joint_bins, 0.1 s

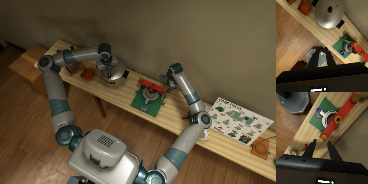R joints 85 20 -74 77 79 -102 115, 712 -105 302, 4 -2 -100, 87 50 3, 50. L joints 104 53 -86 110 103 -102 -69, 546 303 400, -1 1 -100, 79 -61 -1, 27. Torso joints 782. Base. Camera 44 -126 1411, 42 17 -89, 45 -89 5

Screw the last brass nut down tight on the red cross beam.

129 134 126 137 126 130 104 99 127 116 127 118 127 130 137 40 128 128 128 128
